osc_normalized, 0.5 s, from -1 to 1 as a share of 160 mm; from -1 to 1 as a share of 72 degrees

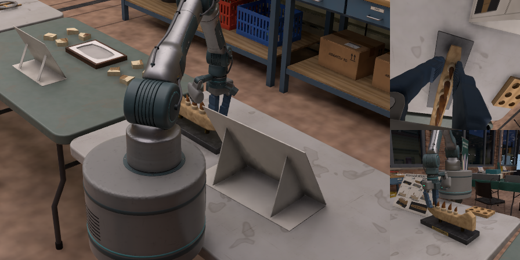R 465 423 112, -4 -1 -100, -98 -19 4, 23. Base. Camera -578 -1404 1229, 41 77 -49, 89 -46 0

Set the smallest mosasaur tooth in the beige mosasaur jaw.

[-0.017, -0.003, 0.063, -0.002, 0.000, 0.000, 0.47, 0.000, 0.000, 0.000]
